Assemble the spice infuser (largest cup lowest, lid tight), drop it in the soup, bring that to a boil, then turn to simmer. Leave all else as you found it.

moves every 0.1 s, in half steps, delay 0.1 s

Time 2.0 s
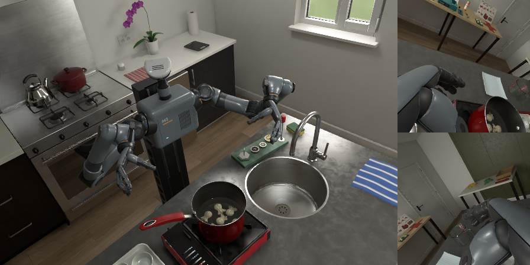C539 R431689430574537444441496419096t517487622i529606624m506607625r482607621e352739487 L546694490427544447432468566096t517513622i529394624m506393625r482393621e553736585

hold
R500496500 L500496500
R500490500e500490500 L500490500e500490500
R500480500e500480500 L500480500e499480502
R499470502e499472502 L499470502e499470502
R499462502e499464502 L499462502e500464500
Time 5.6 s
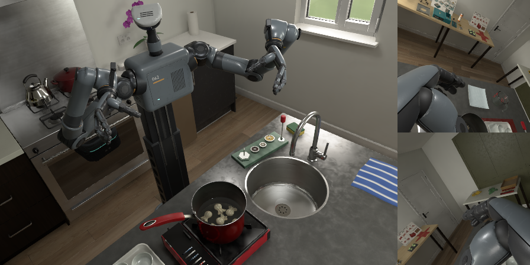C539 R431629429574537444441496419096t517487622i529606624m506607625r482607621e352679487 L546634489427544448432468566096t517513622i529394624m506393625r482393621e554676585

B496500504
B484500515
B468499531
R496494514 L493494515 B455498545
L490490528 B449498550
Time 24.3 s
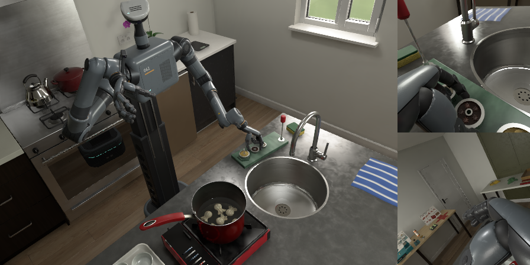C539 R443629455584537460459496409096t517487622i529606623m506607625r482607621e353679496 L552787565499589455401495491029t517486624i526423625m506456575r487460567e485723663

Lt500498500
Lt500494499i499507499m500500498r500500497
Lm500500497
Lt501493499i500508499m500500497r500500497
Lm500500497r500500497
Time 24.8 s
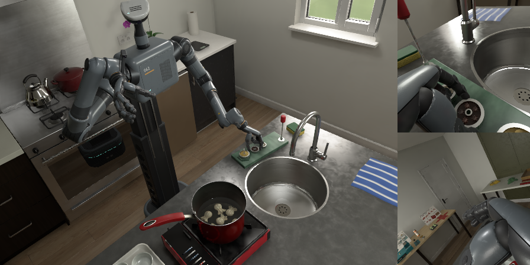C539 R443629455584537460459496409096t517487622i529606623m506607625r482607621e353679496 L552787565499589455401495491028t516485623i526425625m506456572r487460564e485723663

Lm500500497r500500497
Lm500500497r500500497
L500498500
L500488500m500500497r500499498
L500474500
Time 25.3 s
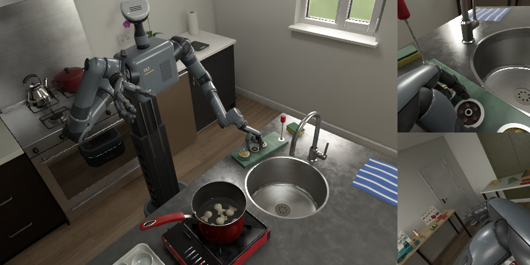C539 R443629455584537460459496409096t517487622i529606623m506607625r482607621e353679496 L552787565499589455401495491027t516485623i526425625m506456568r487460560e485723663

L500458500
L497448501m500499499r500499499
L479442502502496501500
L456444505502488501500e482502516
L434458506500482500500
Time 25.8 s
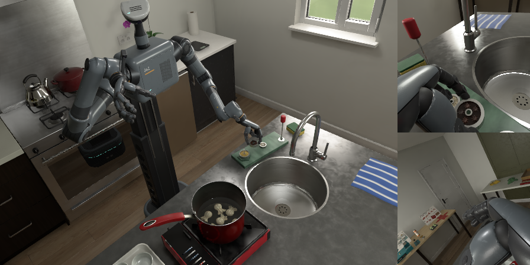C539 R443629455584537460459496409096t517487622i529606623m506607625r482607621e353679496 L549774566500589455401495489028t516485623i526425625m506455566r487458558e485722666

L425474506500480500500
L438484505500482500500
L459492504500488500500
L480498500
hold
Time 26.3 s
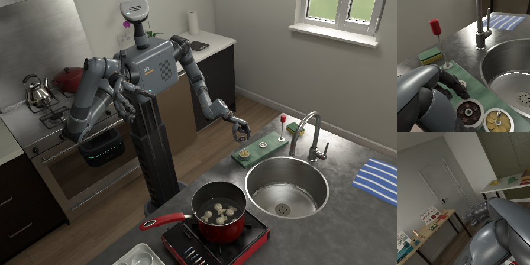C539 R442629455584537460459496409096t517487622i529606623m506607625r482607621e353679496 L534768567507589456403495475028t516485623i526425625m506455566r487458558e475725667

hold
L500500500
hold
hold
L497500501
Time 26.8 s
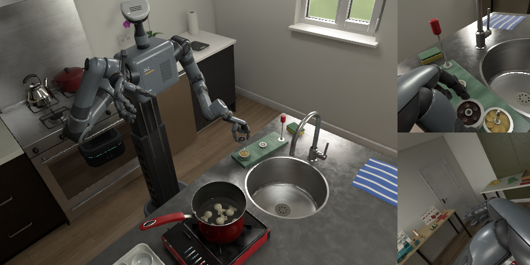C539 R442629455584537460459496409096t517487622i529606623m506607625r482607621e353679496 L534768567507589456403495475028t516485623i526425625m506455566r487458558e474725667

hold
hold
hold
hold
hold
L500500485
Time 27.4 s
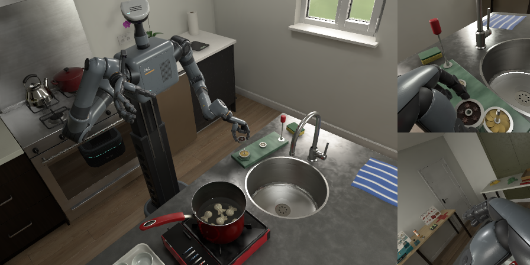C539 R443629455584537460459496409096t517487622i529606623m506607625r482607621e353679496 L534768567506589456403494475028t516485623i526425625m506455566r487458558e474725667

L504500467
L508500453e520508456
L508500449e521508453
L506500457e515506461
L503500473
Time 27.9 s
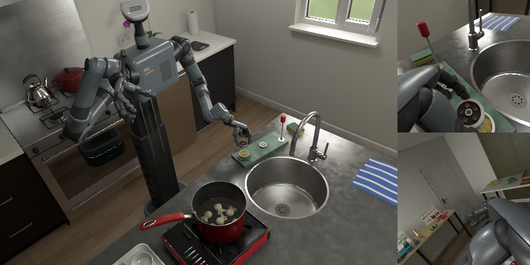C539 R443629455584537460459496409096t517487622i529606623m506607625r482607621e353679496 L535769556506589456403494475028t516485623i526425625m506455566r487458558e478727657

L500504489t502493500
L501508498
L499512502
L499512502
L500512500
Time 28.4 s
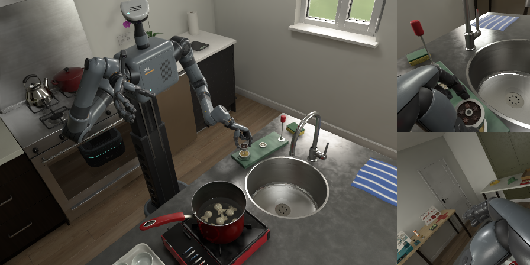C539 R443629456584537460459496409096t517487622i529606623m506607625r482607621e353679496 L535771555506589456403494475028t517485624i526425625m506455566r487458558e478728655

L500512500
L500508500
hold
hold
hold
hold
